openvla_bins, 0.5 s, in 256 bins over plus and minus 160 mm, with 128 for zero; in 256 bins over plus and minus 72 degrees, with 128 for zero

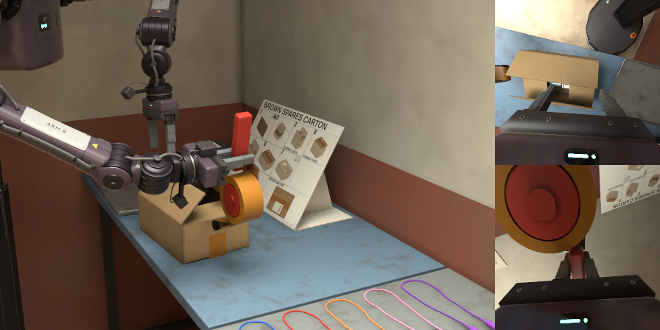R -5 -19 1425, 87 -17 47, -49 -48 73, 22. L -216 -49 1697, 4 97 22, -55 -17 82, 86. Base. Camera 1511, -1 -96 -30

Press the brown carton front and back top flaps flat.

128 127 128 128 128 128 0 145 143 128 102 49 109 185 128 128 128
